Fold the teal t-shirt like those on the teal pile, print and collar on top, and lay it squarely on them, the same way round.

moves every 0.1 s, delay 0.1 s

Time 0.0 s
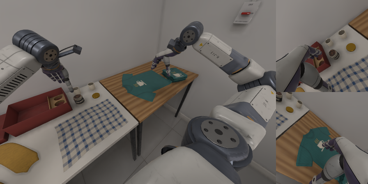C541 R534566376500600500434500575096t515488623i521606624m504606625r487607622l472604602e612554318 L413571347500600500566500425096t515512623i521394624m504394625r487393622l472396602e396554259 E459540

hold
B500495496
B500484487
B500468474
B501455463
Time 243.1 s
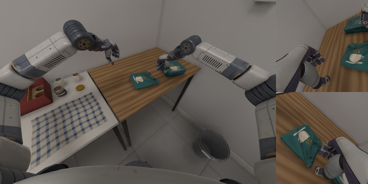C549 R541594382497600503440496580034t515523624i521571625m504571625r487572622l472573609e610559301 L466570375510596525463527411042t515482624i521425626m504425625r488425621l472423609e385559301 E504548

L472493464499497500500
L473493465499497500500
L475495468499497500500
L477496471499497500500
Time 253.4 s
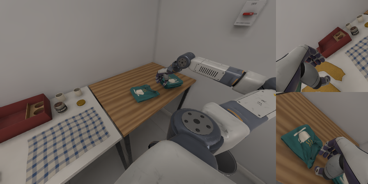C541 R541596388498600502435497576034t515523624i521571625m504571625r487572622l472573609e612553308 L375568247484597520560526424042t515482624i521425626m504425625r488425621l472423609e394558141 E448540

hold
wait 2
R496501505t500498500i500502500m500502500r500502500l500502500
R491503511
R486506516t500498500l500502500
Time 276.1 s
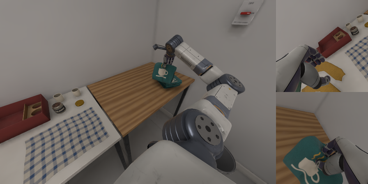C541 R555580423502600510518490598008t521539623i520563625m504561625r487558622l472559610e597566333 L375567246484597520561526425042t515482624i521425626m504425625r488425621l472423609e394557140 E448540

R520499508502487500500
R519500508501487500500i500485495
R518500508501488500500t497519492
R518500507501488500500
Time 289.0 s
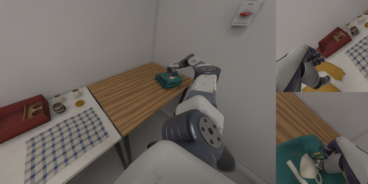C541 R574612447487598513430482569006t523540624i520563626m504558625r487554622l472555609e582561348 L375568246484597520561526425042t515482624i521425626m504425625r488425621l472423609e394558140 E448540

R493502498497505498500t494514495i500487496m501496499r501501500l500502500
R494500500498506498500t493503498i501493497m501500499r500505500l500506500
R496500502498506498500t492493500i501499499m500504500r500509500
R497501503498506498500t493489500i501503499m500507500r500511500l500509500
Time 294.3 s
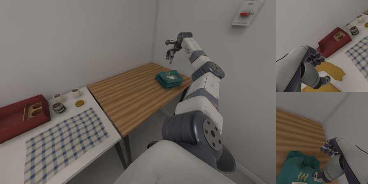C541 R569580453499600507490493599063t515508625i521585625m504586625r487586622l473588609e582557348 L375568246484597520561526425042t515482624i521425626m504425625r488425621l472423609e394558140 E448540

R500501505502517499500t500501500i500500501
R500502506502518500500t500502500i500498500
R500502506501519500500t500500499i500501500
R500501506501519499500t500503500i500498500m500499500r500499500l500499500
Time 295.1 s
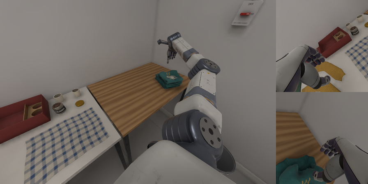C541 R569581458505599510539489592060t515510624i521584625m504584625r487585622l473587609e577555351 L375568246484597520561526425042t515482624i521425626m504425625r488425621l472423609e394558140 E448540

R500501506501517499500i500499500
R500501505501516499500t500501500m500499500l500499500
R500501505501514499500
R500501504501513499500t500504500i500498500r500499500
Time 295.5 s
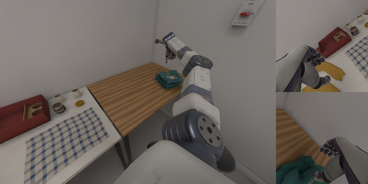C541 R569581460508599510559488580059t515510624i521584625m504584625r487584622l473586609e571552355 L375568246484597520561526425042t515482624i521425626m504425625r488425621l472423609e394558140 E448540

R500501504501511500500t500501500i500499500
R500501503501508500500
hold
Rt500499500
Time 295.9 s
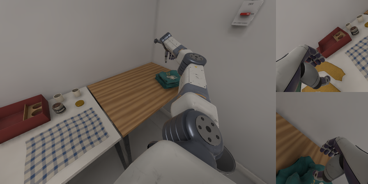C541 R570582461509599510569486571056t515512624i521583625m504583625r487584622l473586609e564550357 L375568246484597520561526425042t515482624i521425626m504425625r488425621l472423609e394558140 E448540

hold
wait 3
R502503501t500503500i500498500m500499500r500498500l500498500
R504508501500499500500t500509500i500496500m500498500r500497500l500497500
R506512502500497500500t500503500i500498500m500499500
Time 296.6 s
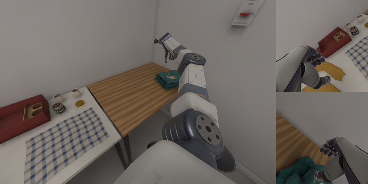C541 R570582462510599510569486571055t515512624i521582625m504583625r487583622l473584609e564550358 L375568246484597520561526425042t515482624i521425626m504425625r488425621l472423609e394558140 E448540

R508514502501496500500t500509499i500495500m500497500r500496500l500497500
R509515502501496499500t500501500i500499500m500499500
R510516502501496499500t500508499i500495500m500497500r500497500l500497500
R509517502501496500500t500499500i500499500m500499500
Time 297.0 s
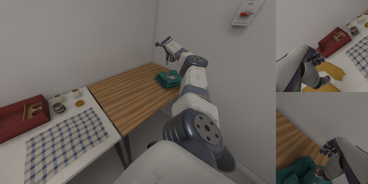C541 R573588462510599511565485575045t515519624i521578625m504581625r487579622l473581609e567552356 L375568246484597520561526425042t515482624i521425626m504425625r488425621l472423609e394558140 E448540

R510518502501496500500t500505500i500496500m500498500r500497500l500497500
R511519502500495500500t500497501i500499500m500495500
R510518503500495499500t500503500i500497500m500498500r500496500l500497500
R510518503501495499500t500498500m500496500
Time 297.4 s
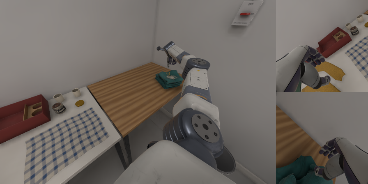C541 R577595463509599512560485578040t515521624i521575625m504577625r487576622l473578609e570555355 L375568246484597520561526425042t515482624i521425626m504425625r488425621l472423609e394558140 E448540

R509517502501496500500t500504500i500497500m500499500r500497500l500497500
R509516502501496500500t500510498i500495499m500497499
R508514502501496500500t500502500i500497500m500495500r500497500l500497500
R507512502t500501500m500498500
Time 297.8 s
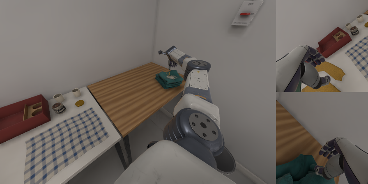C541 R581602464509599514555483582030t515527624i521570625m504574625r487572622l472575609e572557354 L375568246484597520561526425042t515482624i521425626m504425625r488425621l472423609e394558140 E448540

R506510501500498500500t500505499i500496500m500497500l500498500
R504506501t500498500i500500501m500498500
R502502500500499500500i500501500
hold
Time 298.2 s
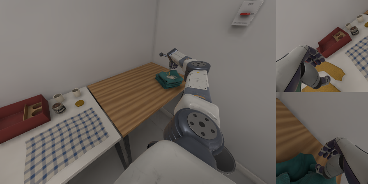C541 R583605465509599514553483583027t515528623i521568626m504571625r487570622l472573609e572558354 L375568246484597520561526425042t515482624i521425626m504425625r488425621l472423609e394558140 E448540

Rt500497501
hold
R500502500
R500505500
R500509500499500500500
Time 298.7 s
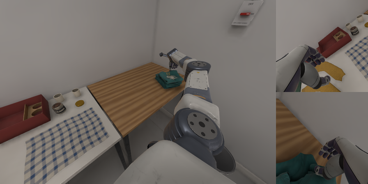C541 R583605465509599515553483583032t515523624i521570625m504570625r487570622l472572609e572558354 L375568246484597520561526425042t515482624i521425626m504425625r488425621l472423609e394558140 E448540

R500511500498500501500
R500512500
R501513501498500501500
R501513501498500501500
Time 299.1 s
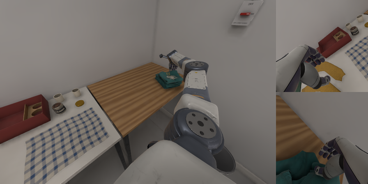C541 R583609465508599513553485583032t515523625i521570625m504570625r487570622l472572609e571558355 L375568246484597520561526425042t515482624i521425626m504425625r488425621l472423609e394558140 E448540

R501513500
R500511500499500501500
R500510500499500501500
R500509501499500501500
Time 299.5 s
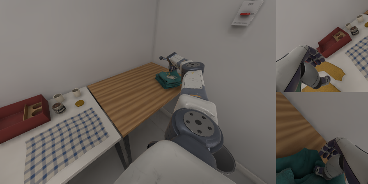C541 R583614465507599511553487584031t515524624i521570625m504570625r487570622l472572609e568560356 L375568246484597520561526425042t515482624i521425626m504425625r488425621l472423609e394558140 E448540

hold
R501508502t501500500i500499500r500494500l500494500
Rt501504500i500497500m500499500
Rt501499500i500499500m500499500
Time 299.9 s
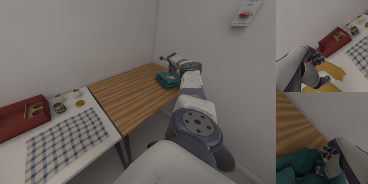C540 R583615465505599510553489584028t514527624i521570625m504570625r487569622l472571609e567560358 L375568246484597520561526425042t515482624i521425626m504425625r488425621l472423609e395558141 E448540

Rt501503500i500498500m500499500
Rt501496501i500501500m500501500r500502500l500502500
Rt501501501i500498500m500499500r500499500l500499500
Rt501500501i500498500m500496500r500501500l500501500
Rm500499500r500498500l500498500
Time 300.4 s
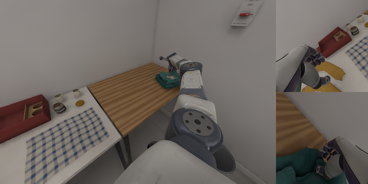C540 R583615465505599510553489584025t514529623i521567625m504569625r487565622l472567609e567560357 L375568246484597520561526425042t515482624i521425626m504425625r488425621l472423609e395558141 E448540

Rm500497500r500501500l500501500
Rt501502500i500498500m500500499r500497500l500497500
Rt501502501i500497500m500496500r500499500l500499500
Rt501501500i500498500m500499500r500497500l500496500
Rt501498501m500497501r500501500l500501500
Rt501502500i500498500m500501500r500496500l500496500
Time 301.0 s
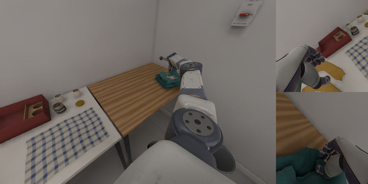C540 R583615465505599510553489584019t514530624i521564625m504565625r487563622l472564609e567560358 L375568246484597520561526425042t515482624i521425626m504425625r488425621l472423609e395558141 E448540

Rt501503501i500497500m500497500r500499500l500499500
Rm500497500
Rt501503500m500498500r500497500l500497500
Rt501501500r500499500l500499500
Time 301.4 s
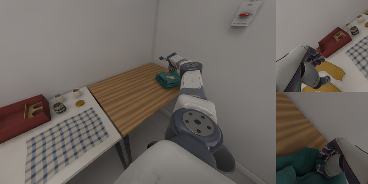C540 R583615465505599510553489584016t514531625i521561625m504562625r487561622l472563609e567560358 L375568246484597520561526425042t515482624i521425626m504425625r488425621l472423609e395558141 E448540

Rt501506499i500497500m500499500r500495500l500496500
Rt502510498i500495499m500498500
Rt502513497i500494498m500497499
Rt502512497i500495498m500497499r500498499l501498500
Rl500498500
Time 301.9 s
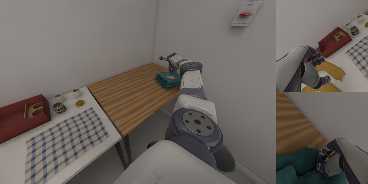C541 R583615465505599510553489584007t515536623i521556624m504560625r487556622l472559609e567560357 L375568246484597520561526425042t515482624i521425626m504425625r488425621l472423609e395558141 E448540

hold
Rm500499500r500499500
hold
Rm500498500l500499500
Rt501505499i500497500r500499500
hold
Rt501506498r500499500
Ri499496499m500498499r500498500l501498500
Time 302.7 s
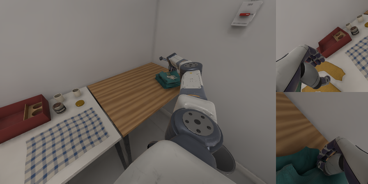C541 R583615465506599510553488584001t515540623i521555625m504557625r487554621l472556609e567560357 L375568246484597520561526425042t515482624i521425626m504425625r488425621l472423609e395558140 E448540

hold
Rt501506498
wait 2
R502502501
R502498501501500499500
R501494502502500498500
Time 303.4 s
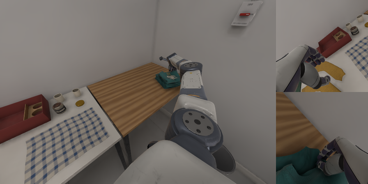C541 R583615465506599510553488584000t515541622i521555625m504557624r487552621l473554609e567560357 L375568246484597520561526425042t515482624i521425626m504425625r488425621l472423609e395558140 E448540

R500490501503500498500
R498489501504500498500i500495498
R498490502505500497500
R499492505506500496500
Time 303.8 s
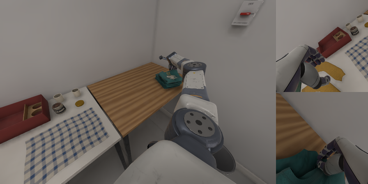C541 R583612465508599514553484583000t515541622i521555625m504557624r487552621l473554609e570559355 L375568246484597520561526425042t515482624i521425626m504425625r488425621l472423609e394558140 E448540

R498494508507499495500
R498497509508498495500
R498500510509498495500
R499502509508498495500
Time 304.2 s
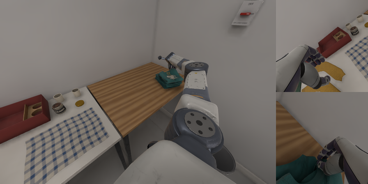C541 R582609468514596523550473582000t515541622i521555625m504557624r487552621l473554609e572559354 L375568246484597520561526425042t515482624i521425626m504425625r488425621l472423609e394558140 E448540

R498505509507497495500
R498507507505497497500
R499509505503498499500
R499510502
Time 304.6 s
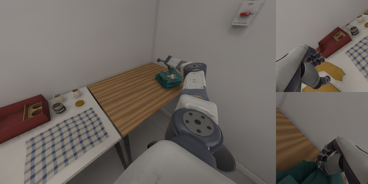C541 R582611472519593533546462581000t515541622i521555625m504557624r487552621l473554609e571560355 L375568246484597520561526425042t515482624i521425626m504425625r488425621l472423609e394558140 E448540

R500510501501500500500
R500507500
R501503500
hold
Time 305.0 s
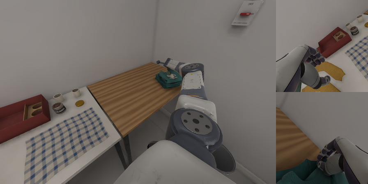C541 R582614473519592534545461580000t515541622i521555625m504557624r487552621l473554609e570561355 L375568246484597520561526425042t515482624i521425626m504425625r488425621l472423609e394558140 E448540

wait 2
Rt501505499i500496499r500501500l500501500
Rt500500501i500499499m500501500r500504500l499504500
Rt500491502i500506500m500506501r500509500l498510500
R500500502t500489502i500508501m500507501r500509500l499509500
R501500503t500485501i500511501m500508501r500509500l500508500
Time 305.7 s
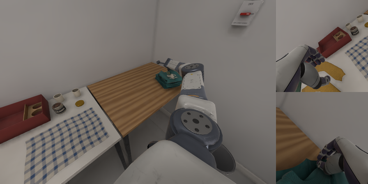C541 R582614473519592534545461580003t515540623i521556624m504559625r487556621l472558609e570561355 L375568246484597520561526425042t515482624i521425626m504425625r488425621l472423609e394558140 E448540

R501500503t500486500r500508500l501507500
R500500502t500486501i500505500m500504500r500506500l501507500
R500499502t499487501r500504500
R500496502t500481501i500508500m500509500r500509500l500509500
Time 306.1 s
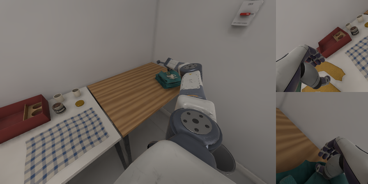C541 R582614474519592535545461580023t515529623i521567625m504566626r487567621l472568609e568562356 L375568246484597520561526425042t515482624i521425626m504425625r488425621l472423609e394558140 E448540

R500493501t500481500
R499488501499500500500t500484500
R499484500
R499481500499500500500t500502501i500501500
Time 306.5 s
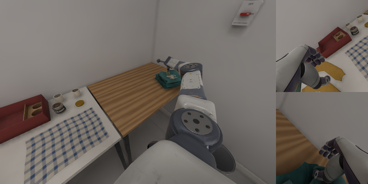C541 R582611474519592534545461580049t515511624i521574626m504575626r487575621l472577610e568561356 L375568246484597520561526425042t515482624i521425626m504425625r488425621l472423609e394558140 E448540

R499479499498500501500t500509501
R496479497497501502500t500510501
R494479495496502502500t500507500
R492478493496502502500
